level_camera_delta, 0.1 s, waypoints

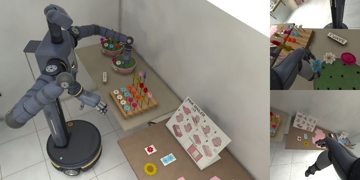R -154 824 687, 0 100 0, 100 0 0, 96, tips 15 -12 123, 21 106 124, 4 106 125, -13 107 122, -28 104 102. L -16 1209 1575, -1 96 27, 18 -26 95, 27, tips 14 -18 124, 15 -74 125, 6 -45 63, -10 -43 56, -22 -42 51. Base. Camera 1321, 5 70 71, 100 -7 0

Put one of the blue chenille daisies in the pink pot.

R500500501t500500500 L501504500501500499485t501489498i501512498m500501500r500500500l501500500 B500500499
